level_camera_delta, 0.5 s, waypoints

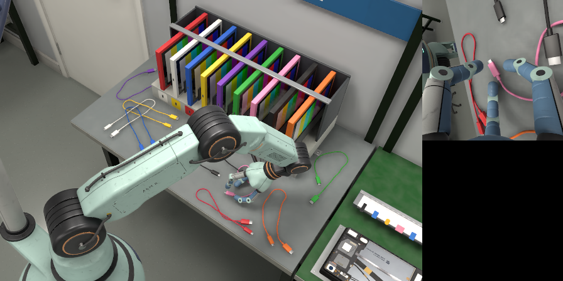R 68 1175 721, -67 74 5, 74 67 -2, 36, tips 0 -24 146, 23 13 147, -23 14 147. Base. Camera 1205, -1 79 62, 100 1 0

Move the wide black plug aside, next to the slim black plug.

R500485500500500500497t500500500i499499500m501499499 B500501500
